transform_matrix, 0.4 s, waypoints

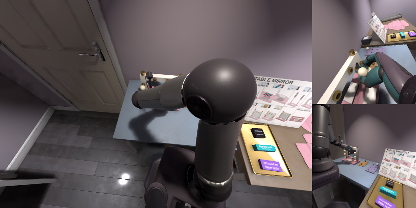R 438 278 228, 78 20 -59, 25 -97 0, 25, tips 15 27 124, 24 66 125, 6 67 125, -10 43 56, -22 41 51. Base. Camera 5 181 745, 49 19 -85, 36 -93 0
matrix: 0.573 0.254 0.780 0.438 0.150 -0.967 0.204 0.278 0.806 0.000 -0.592 0.228; gripper: 0.025; thumb: 0.015 0.027 0.124; index: 0.024 0.066 0.125; middle: 0.006 0.067 0.125; ring: -0.010 0.043 0.056; little: -0.022 0.041 0.051
base: 0.000 0.000 0.000

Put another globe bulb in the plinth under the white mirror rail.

matrix: 0.554 0.255 0.793 0.448 0.144 -0.967 0.210 0.284 0.820 -0.002 -0.572 0.229; gripper: 0.010; thumb: 0.017 0.050 0.117; index: 0.022 0.054 0.122; middle: 0.006 0.056 0.120; little: -0.021 0.041 0.051
